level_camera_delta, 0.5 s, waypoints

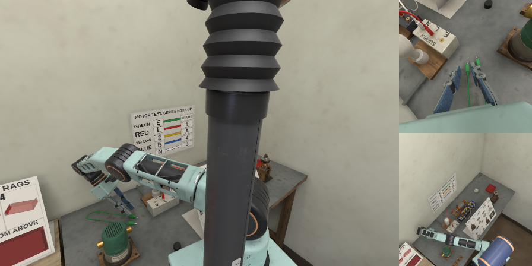R -323 620 665, 59 80 -2, -4 0 -100, 29. Base. Camera 671, 1 34 94, 100 -2 0

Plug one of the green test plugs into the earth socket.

R504527497500500500500 B500500500
